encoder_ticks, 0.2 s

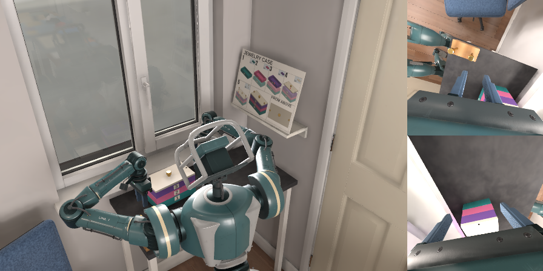R joints 93 32 -81 64 -77 95 113, 574 -185 164, -5 27 -96, -98 -18 0, 110. L joints 96 54 -74 125 105 -105 -1, 347 197 189, 0 1 -100, 97 26 0, 36. Torso joints 254. Base. Camera -859 457 1240, 78 -36 -52, -43 -90 -2
3111,2414,1125,2771,1167,3129,3337,110,3141,2660,1205,3471,3243,853,2036,36,254,0,0,2048

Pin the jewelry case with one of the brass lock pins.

3111,2414,1125,2771,1166,3129,3337,110,3119,2706,1210,3516,3238,860,1963,36,254,0,0,2048
